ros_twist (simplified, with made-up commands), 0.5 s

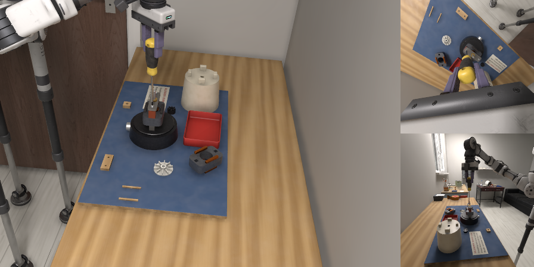R 664 -15 319, 0 0 -100, -93 36 0, 32. Base. Camera 1122 -901 827, -26 75 -61, 92 38 8

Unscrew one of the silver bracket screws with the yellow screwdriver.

twist: {linear: {x: -0.001, y: -0.005, z: 0.000}, angular: {x: 0.00, y: 0.02, z: 2.15}}
gripper: {position: 0.000}
cmd_vel: {linear: {x: 0.000, y: 0.000}, angular: {z: 0.000}}
